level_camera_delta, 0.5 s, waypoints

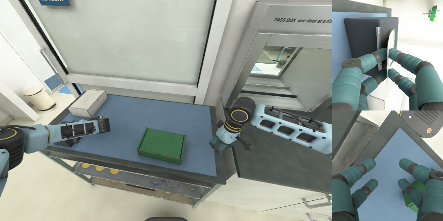R 241 495 266, 0 100 -5, -86 -2 -50, 33, tips 19 -25 131, 19 25 130, -19 25 131, -19 -24 131. L -504 542 394, -91 37 17, -37 -93 7, 0, tips 18 7 130, 19 -5 130, -19 -5 130, -19 6 130. Base. Head 0 45. Camera 1523, 0 71 71, 100 0 0

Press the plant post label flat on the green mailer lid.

R390504532505410502495t500502501i500499501m500498500r500500500 L515422496516488479500t500490495i500517491m500515492r500482490 B500500500 E500500
